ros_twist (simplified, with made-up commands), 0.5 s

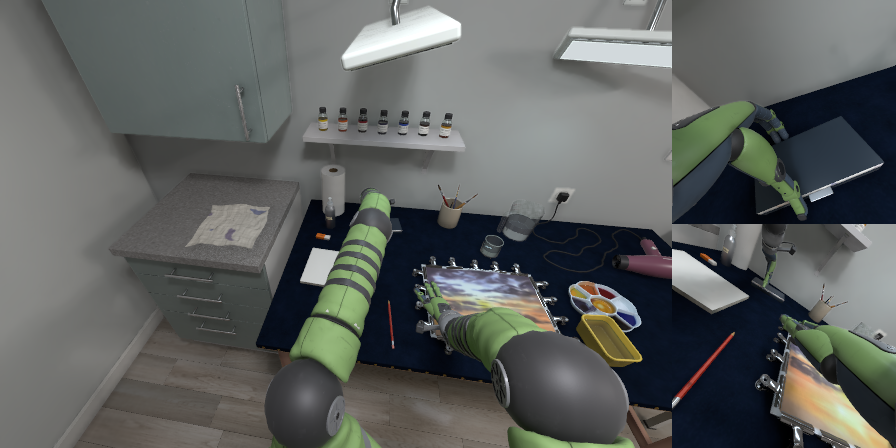R 520 328 49, 12 14 -98, 64 75 18, 31, tips 63 122 85, 27 162 112, 4 174 119. L 692 823 29, 16 -8 -98, -48 -88 -1, 91, tips 14 15 143, 24 -91 144, 7 -92 144. Camera 19 76 851, 41 65 -64, 85 -53 0

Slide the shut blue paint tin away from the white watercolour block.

right_twist: {linear: {x: 0.000, y: -0.001, z: 0.000}, angular: {x: 0.00, y: 0.00, z: 0.00}}
right_gripper: {position: 0.031}
right_thumb: {thumb_x: 0.000, thumb_y: 0.000, thumb_z: 0.000}
right_index: {index_x: 0.000, index_y: 0.000, index_z: 0.000}
right_middle: {middle_x: 0.000, middle_y: 0.000, middle_z: 0.000}
left_twist: {linear: {x: -0.076, y: -0.071, z: 0.108}, angular: {x: 0.00, y: 0.00, z: 0.00}}
left_gripper: {position: 0.112}
left_thumb: {thumb_x: 0.002, thumb_y: 0.016, thumb_z: -0.003}
left_index: {index_x: 0.000, index_y: -0.022, index_z: 0.000}
left_middle: {middle_x: 0.000, middle_y: -0.020, middle_z: 0.000}
